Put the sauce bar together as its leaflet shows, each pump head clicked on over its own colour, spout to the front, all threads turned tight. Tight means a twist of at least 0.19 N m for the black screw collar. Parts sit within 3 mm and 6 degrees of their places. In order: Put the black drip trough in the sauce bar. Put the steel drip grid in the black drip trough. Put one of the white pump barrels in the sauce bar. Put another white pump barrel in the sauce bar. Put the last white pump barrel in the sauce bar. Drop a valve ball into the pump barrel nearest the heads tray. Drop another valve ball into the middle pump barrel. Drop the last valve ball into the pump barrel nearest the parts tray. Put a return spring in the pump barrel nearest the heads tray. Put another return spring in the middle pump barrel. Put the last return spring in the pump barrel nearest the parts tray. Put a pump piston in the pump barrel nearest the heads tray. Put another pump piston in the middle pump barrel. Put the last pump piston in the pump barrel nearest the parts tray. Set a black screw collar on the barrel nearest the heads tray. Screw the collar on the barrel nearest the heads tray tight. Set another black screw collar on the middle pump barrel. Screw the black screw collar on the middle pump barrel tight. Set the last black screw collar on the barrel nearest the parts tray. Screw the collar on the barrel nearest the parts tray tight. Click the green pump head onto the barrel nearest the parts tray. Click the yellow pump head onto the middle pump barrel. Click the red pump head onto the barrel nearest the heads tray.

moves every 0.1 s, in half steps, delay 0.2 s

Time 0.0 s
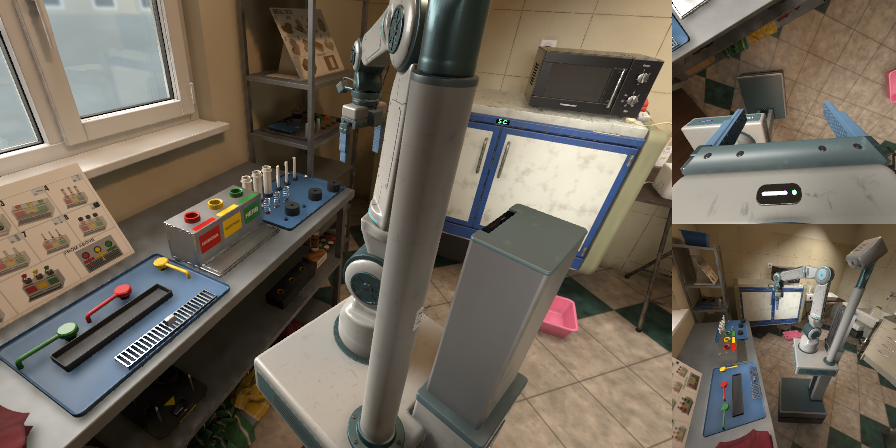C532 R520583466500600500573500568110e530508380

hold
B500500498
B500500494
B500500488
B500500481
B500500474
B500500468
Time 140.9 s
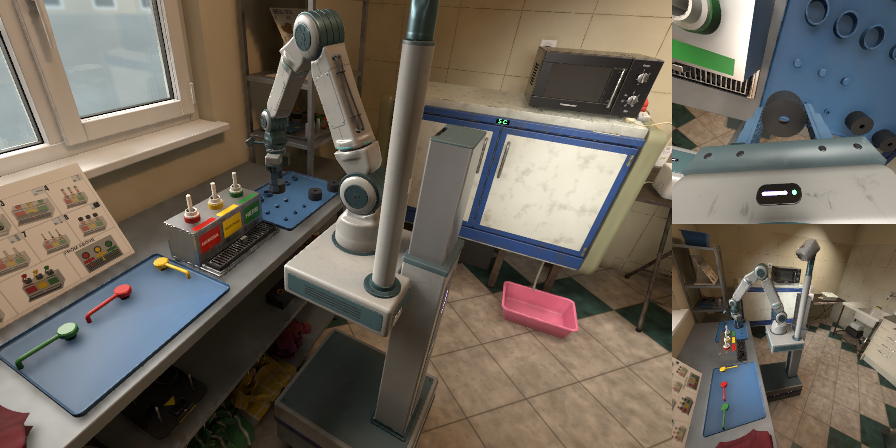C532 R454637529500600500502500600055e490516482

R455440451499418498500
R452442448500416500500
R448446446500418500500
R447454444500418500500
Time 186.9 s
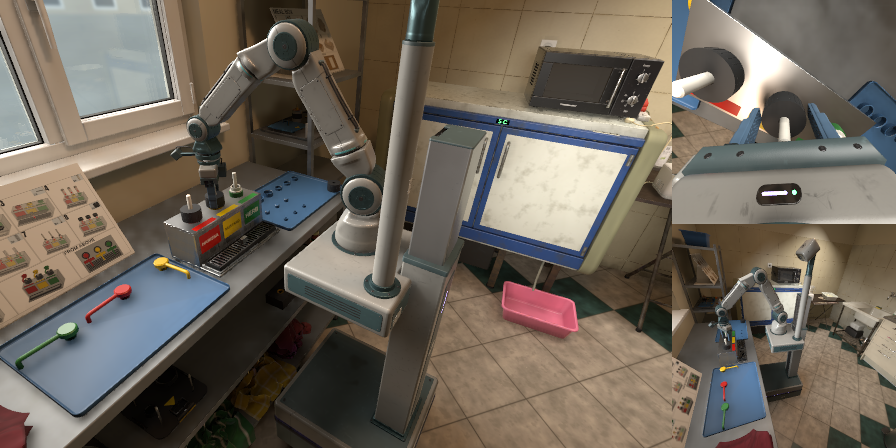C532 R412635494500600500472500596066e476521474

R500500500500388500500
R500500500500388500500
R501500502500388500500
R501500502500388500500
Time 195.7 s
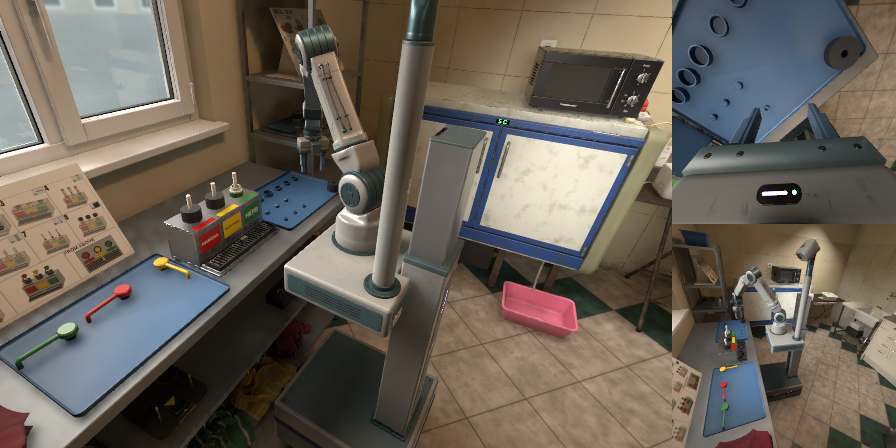C532 R486641574500600500592500539066e488526506

R566538571503438501500
R559534561502448499500
R543526546500460500500
R524516527501476502500
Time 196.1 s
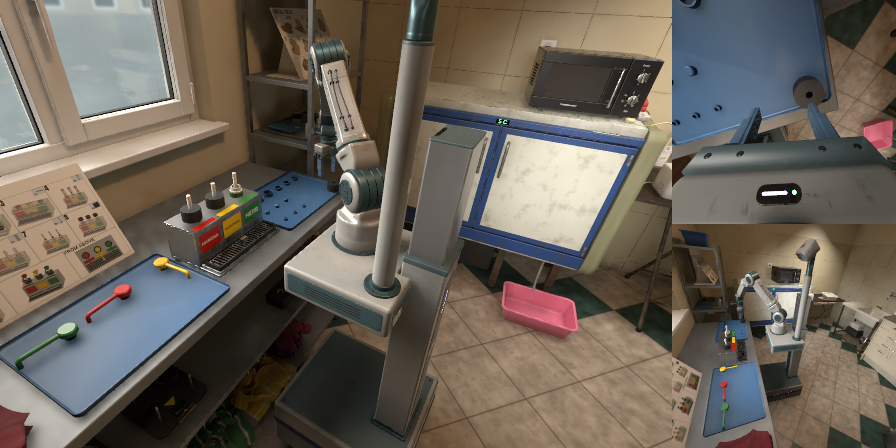C532 R502651591500600500561500580066e499537525

R511506512503490501500
hold
hold
hold
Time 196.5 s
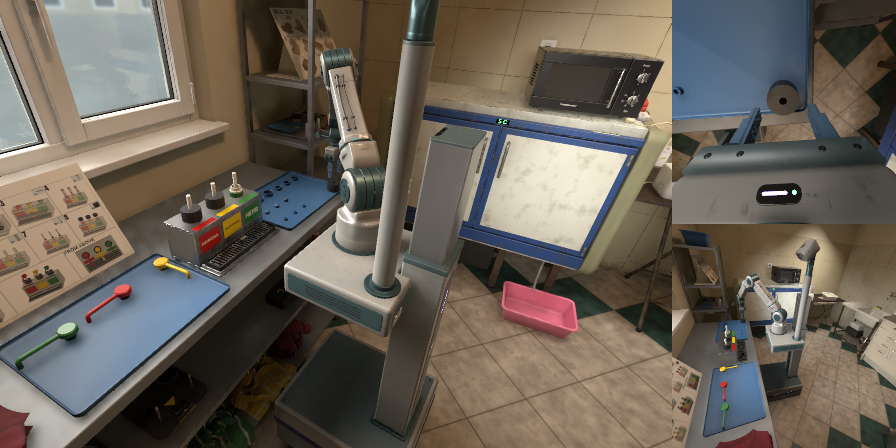C532 R506654596500600500548500588066e502539529

R499520498
R496540498
R497548499
R499544498
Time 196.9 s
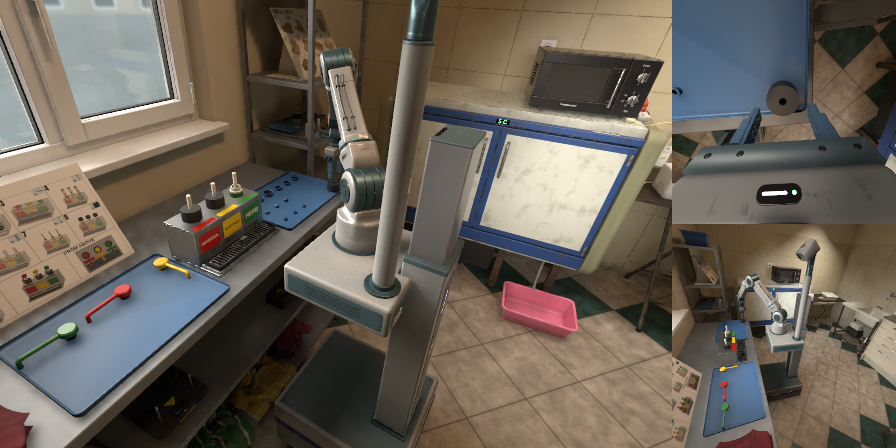C532 R506655596500600500548500588066e502540529

R499540498500500500500
R499534498
R499520503
hold
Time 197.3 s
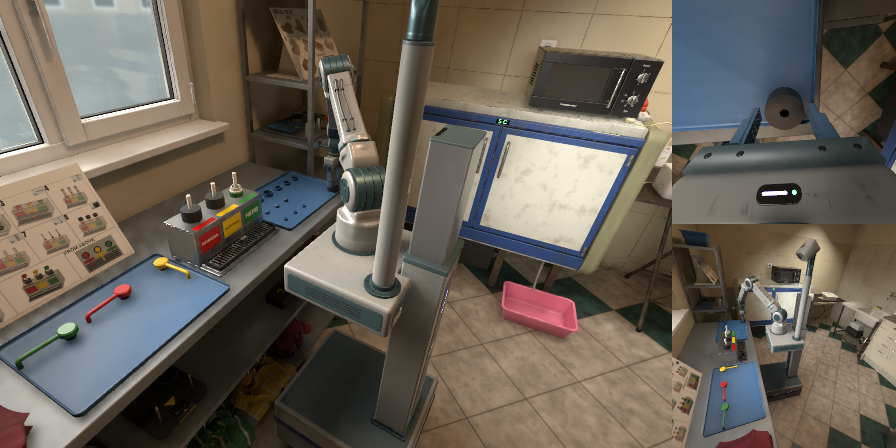C532 R506665596500600500548500588066e501545533

hold
R500498500500500500460
R502500499500500500460
R500500500500500500460
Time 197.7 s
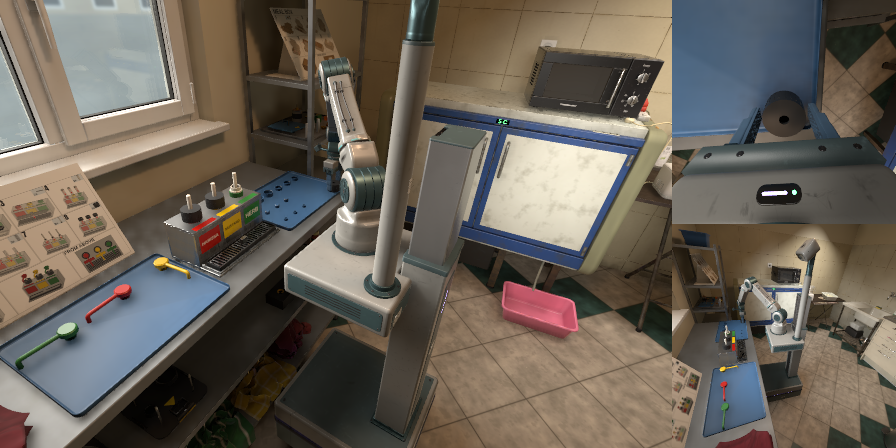C532 R506667596500600500548500588066e501546534

R500500500500500500490
R500500500500500500490
R500500500500500500490
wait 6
R499478498
R495458493500496500500
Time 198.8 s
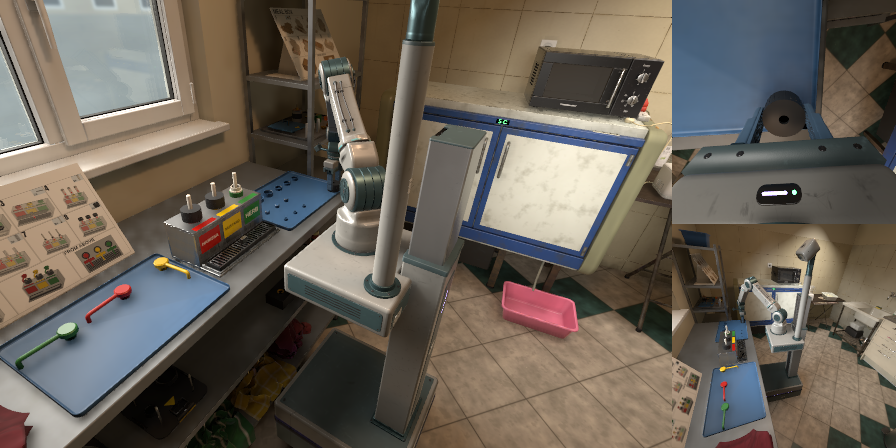C532 R506667596500600500548500588055e501546534

R479450476500476500500
R460454459500454500500
R444454446500440500500e488454450
R436454437500430500500
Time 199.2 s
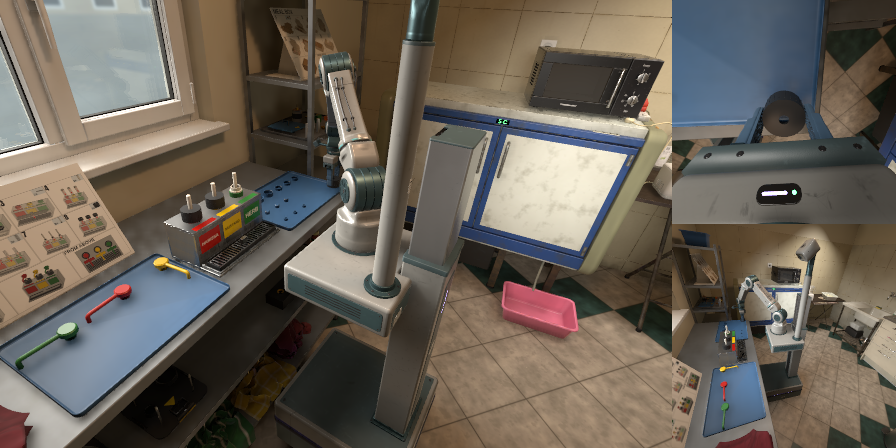C532 R503659593500600500537500593055e501539528

R433452434499426498500
R433452434499424498500
R432454433500424500500
R434454431500426500500
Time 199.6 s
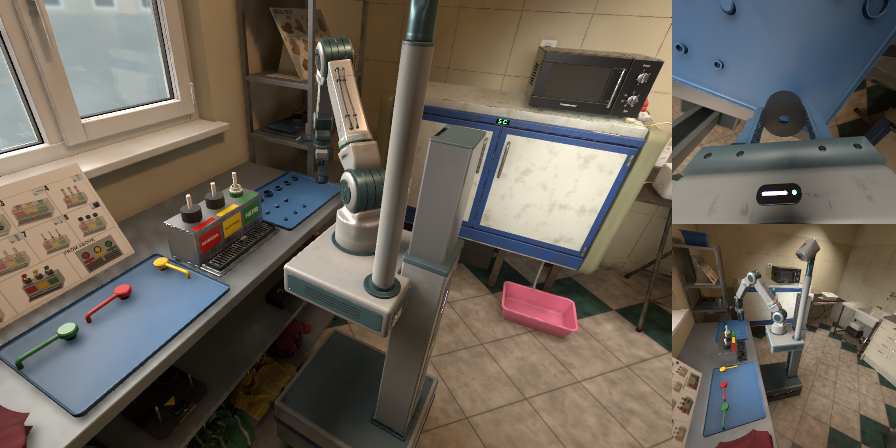C532 R489649579501600500485500599055e500528516

R435452433498426501500
R433452434498426501500
R433452434500426500500
R432452433500426500500
